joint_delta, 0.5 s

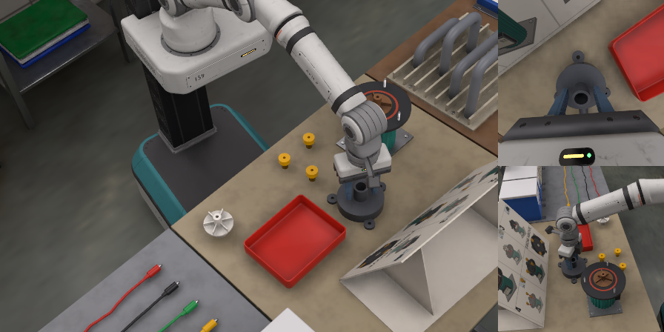R joints -3 55 56 0 69 22, 768 39 48, 0 0 -100, -33 -95 0, 47. Torso joints 462. Camera 1514 -575 1368, -56 27 -78, 53 84 -9

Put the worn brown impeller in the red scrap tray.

R475419516500564503487
